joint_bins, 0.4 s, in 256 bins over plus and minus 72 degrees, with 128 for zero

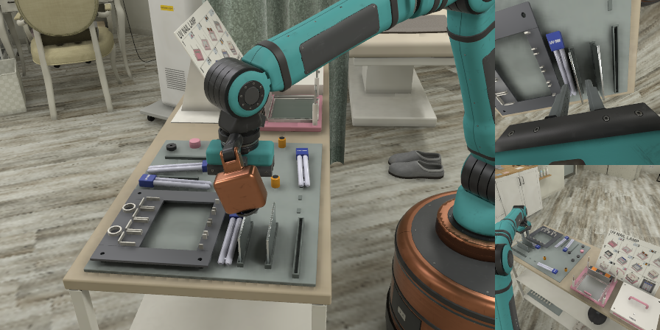R joints -65 21 84 0 75 -49, 402 721 98, 0 0 -100, -92 -40 0, 30. Camera -35 1363 610, 48 -73 -48, -85 -53 -5

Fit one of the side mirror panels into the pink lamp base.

128 129 132 128 123 128 70
